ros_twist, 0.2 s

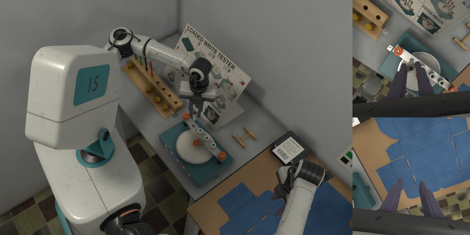R 497 -349 1040, 0 1 -100, -43 -90 -1, 40. L 489 108 1004, 0 1 -100, 76 -65 0, 21. Base. Camera 41 -422 1997, 31 46 -83, 85 -53 2

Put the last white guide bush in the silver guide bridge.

right_twist: {linear: {x: 0.000, y: 0.000, z: 0.000}, angular: {x: 0.00, y: 0.00, z: 0.00}}
right_gripper: {position: 0.040}
left_twist: {linear: {x: -0.005, y: -0.006, z: -0.030}, angular: {x: 0.00, y: 0.00, z: 0.00}}
left_gripper: {position: 0.000}
cmd_vel: {linear: {x: 0.000, y: 0.000}, angular: {z: 0.00}}
